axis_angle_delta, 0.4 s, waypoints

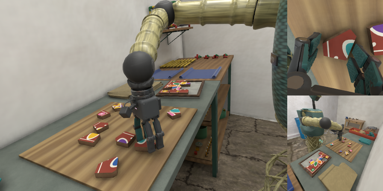R 537 143 38, 1 0 -100, 78 -63 0, 64. Base. Camera 328 579 344, 41 -86 -31, -91 -38 -13

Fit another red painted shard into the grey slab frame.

position: 0.0 0.0 0.0; rotation: -0.26 -0.96 0.13 0.1; gripper: 4.2
base: 0.0 0.0 0.0
